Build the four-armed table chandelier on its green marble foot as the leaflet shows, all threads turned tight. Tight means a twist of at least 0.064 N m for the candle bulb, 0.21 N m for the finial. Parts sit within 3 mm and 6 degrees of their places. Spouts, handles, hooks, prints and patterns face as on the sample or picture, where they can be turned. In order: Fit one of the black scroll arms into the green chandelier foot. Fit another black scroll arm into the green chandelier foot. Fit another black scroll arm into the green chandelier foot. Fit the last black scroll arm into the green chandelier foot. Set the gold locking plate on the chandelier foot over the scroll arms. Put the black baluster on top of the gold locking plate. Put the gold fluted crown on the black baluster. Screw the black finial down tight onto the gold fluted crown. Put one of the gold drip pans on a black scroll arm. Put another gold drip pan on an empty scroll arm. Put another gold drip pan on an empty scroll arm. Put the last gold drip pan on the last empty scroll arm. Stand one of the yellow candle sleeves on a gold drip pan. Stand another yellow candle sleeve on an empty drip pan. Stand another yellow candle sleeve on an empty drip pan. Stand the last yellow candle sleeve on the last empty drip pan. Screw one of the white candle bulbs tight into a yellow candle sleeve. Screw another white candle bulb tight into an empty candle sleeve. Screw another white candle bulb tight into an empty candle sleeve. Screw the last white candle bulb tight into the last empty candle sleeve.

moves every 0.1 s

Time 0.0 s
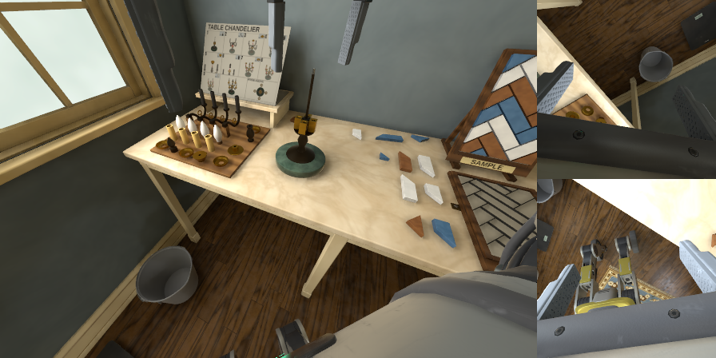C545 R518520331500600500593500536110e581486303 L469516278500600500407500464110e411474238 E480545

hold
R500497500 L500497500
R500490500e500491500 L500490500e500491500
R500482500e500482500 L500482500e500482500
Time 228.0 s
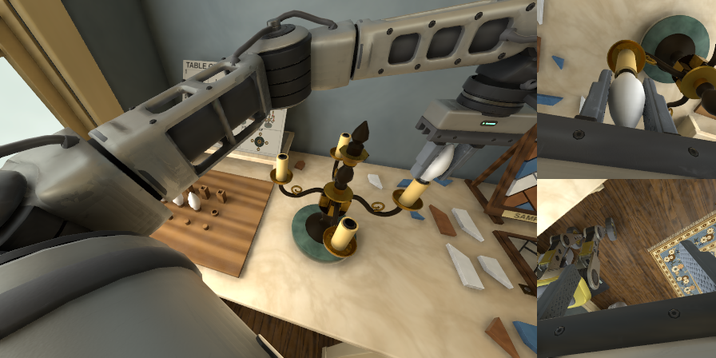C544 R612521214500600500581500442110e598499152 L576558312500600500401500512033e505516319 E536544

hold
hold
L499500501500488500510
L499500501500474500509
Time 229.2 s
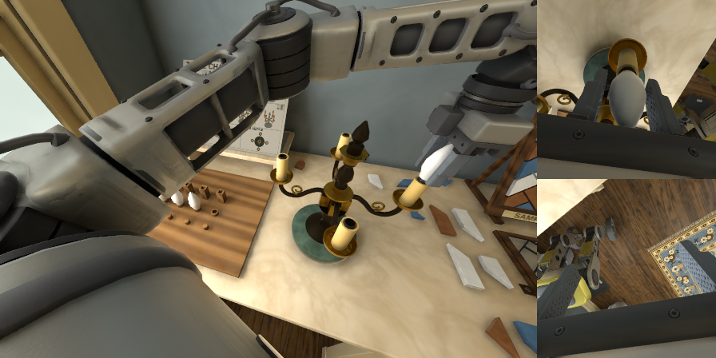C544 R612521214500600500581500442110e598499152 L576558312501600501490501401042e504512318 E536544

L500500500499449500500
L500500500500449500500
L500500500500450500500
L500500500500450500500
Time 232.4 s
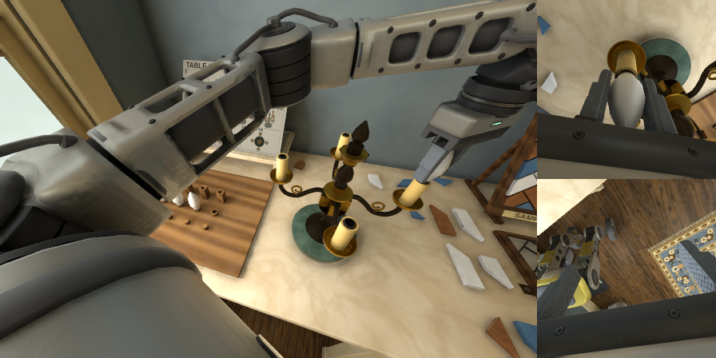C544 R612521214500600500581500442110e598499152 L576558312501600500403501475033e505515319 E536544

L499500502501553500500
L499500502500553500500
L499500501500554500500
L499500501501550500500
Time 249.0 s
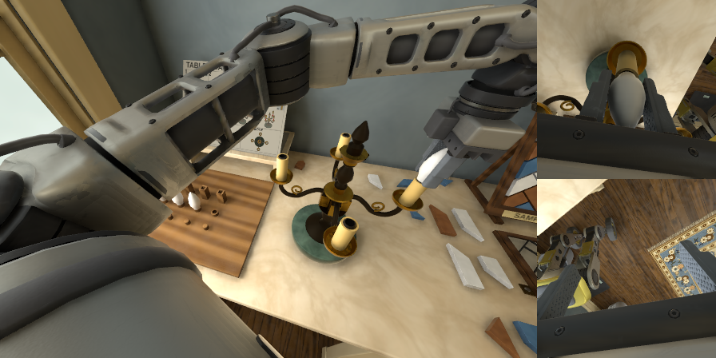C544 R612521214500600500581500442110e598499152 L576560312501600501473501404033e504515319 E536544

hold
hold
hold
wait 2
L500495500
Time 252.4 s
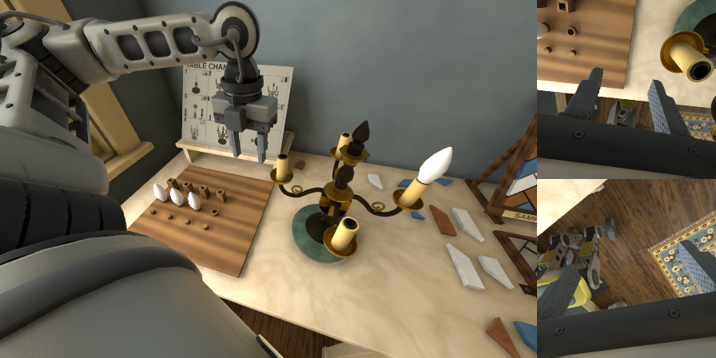C544 R612521214500600500581500442110e598499152 L488563330500600500595500469051e419516323 E536544

L457529509500474500500
L457529510500475500500
L457529510500475501500
L457528510500476501500
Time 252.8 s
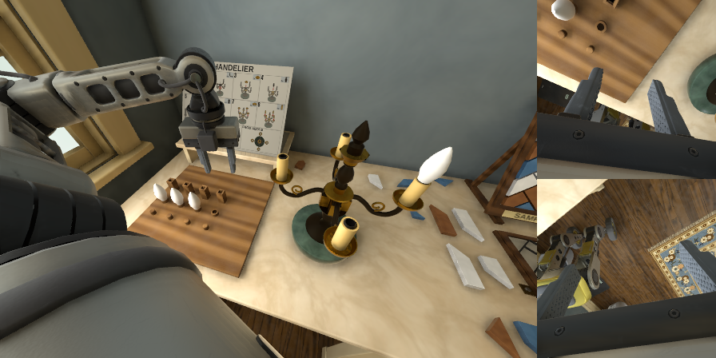C544 R612521214500600500581500442110e598499152 L469577334500600499600500508051e403529311 E536544

L457528510500478500500
L457529510500479500500
L458530511500481501500
L461531510501483501500
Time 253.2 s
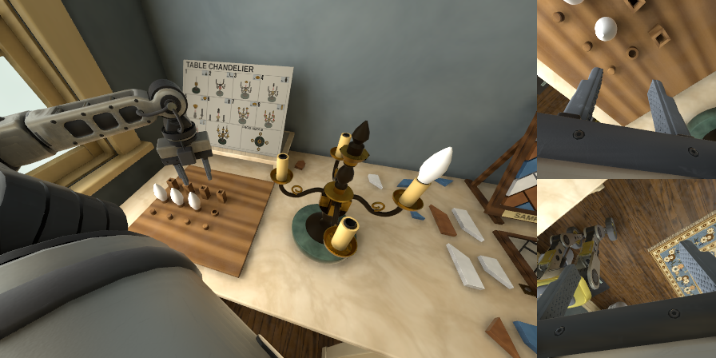C544 R612521214500600500581500442110e598499152 L450590338500600499592500538051e393539296 E536544

L465530509501485500500e490513475
L475524506500490500500
L487517504
L495509502
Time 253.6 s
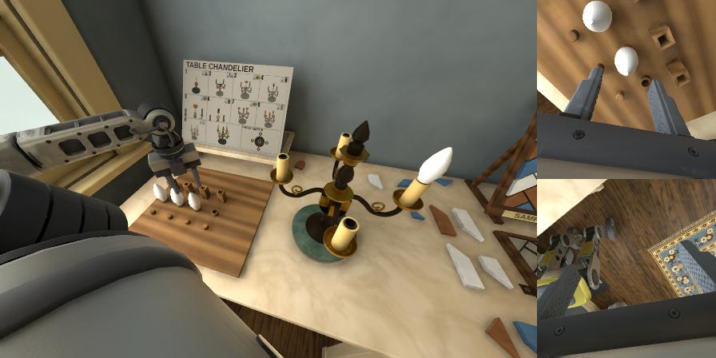C544 R612521214500600500581500442110e598499152 L440600340500600499587500549051e390542289 E536544

L499503500
hold
L500500500500499500500
hold
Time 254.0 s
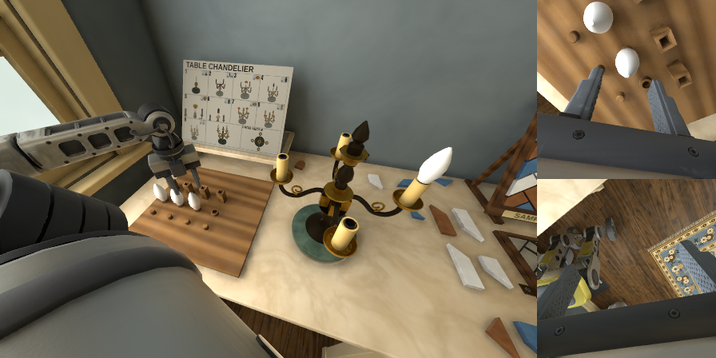C544 R612521214500600500581500442110e598499152 L440600340500600499587500550051e390542288 E536544

hold
L501505500
L501512500501501500500
L500519501
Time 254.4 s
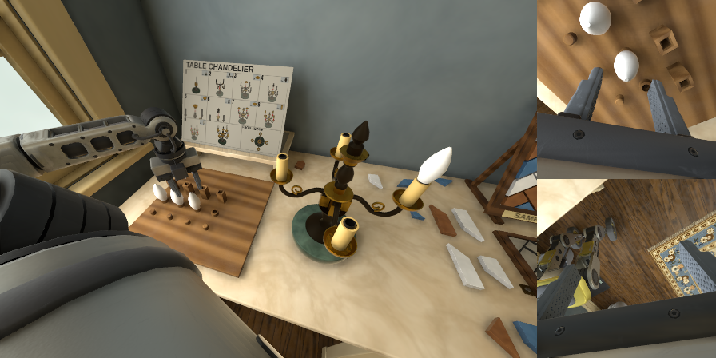C544 R612521214500600500581500442110e598499152 L440604340500600500587500549051e390542289 E536544

L500524500
L500527500
L500527500
L500524500e503489510
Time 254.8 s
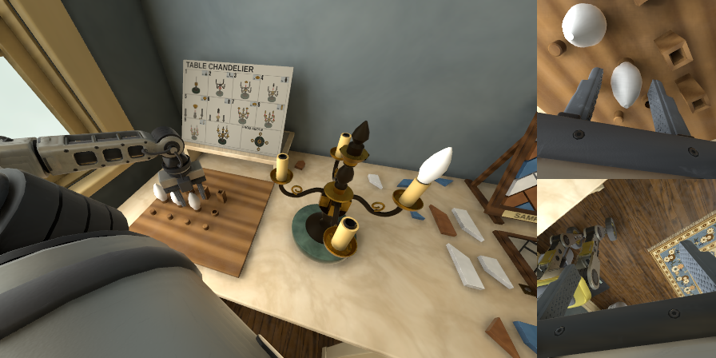C544 R612521214500600500581500442110e598499152 L440615340500600500587500549051e391540291 E536544

L500520500e504488511
L501515500e504494509
L501510500e503495507
L500505500e502499503
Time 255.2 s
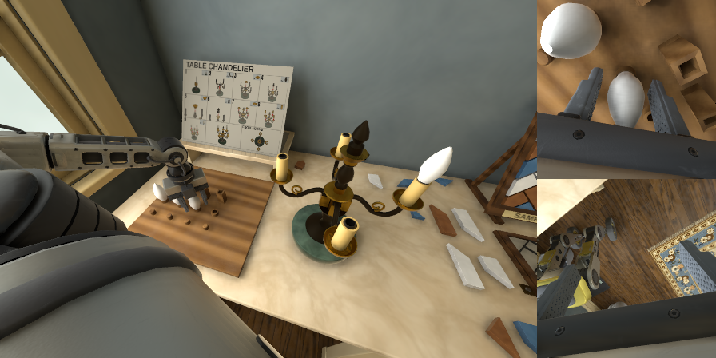C544 R612521214500600500581500442110e598499152 L440621340500600500587500549051e392536295 E536544

hold
hold
L499500499
L499500499500500500477
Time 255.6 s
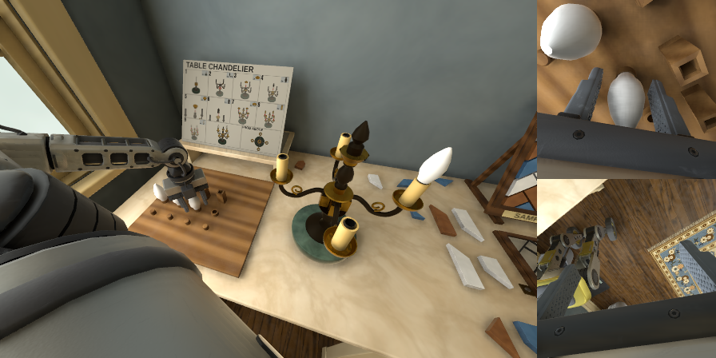C544 R612521214500600500581500442110e598499152 L440621340500600500587500549051e392537295 E536544

L500500500
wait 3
L500500500500500500495
hold
hold
L500495500
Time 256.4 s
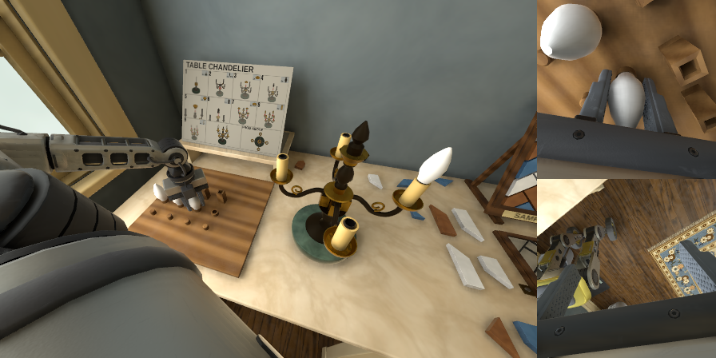C544 R612521214500600500581500442110e598499152 L440621340500600500587500549033e392537295 E536544

L500489500
L500486500
L501484500
L507480501
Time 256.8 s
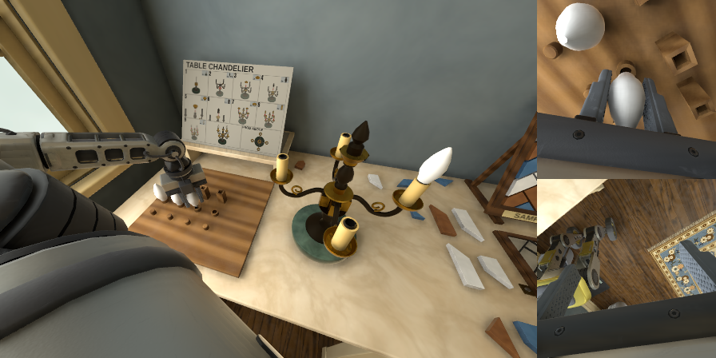C544 R612521214500600500581500442110e598499152 L440616340500600500587499549033e391537293 E536544

L514475501500499500500
L525470502500497500500
L534467504500495501500
L540467505499493501500
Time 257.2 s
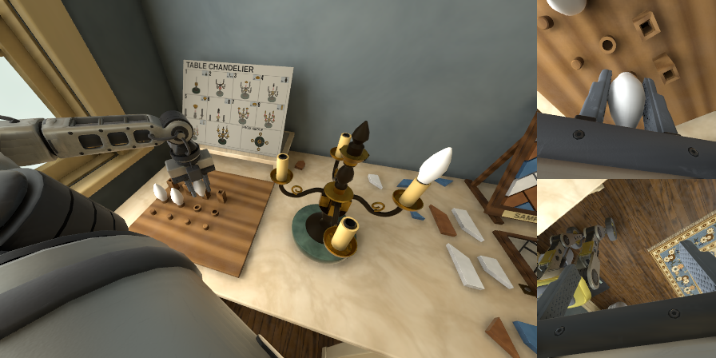C544 R612521214500600500581500442110e598499152 L451603342500600501585500553033e394536299 E536544

L542468505499492500500
L542469505500492499500
L542469505500491499500
L543469505500490500500
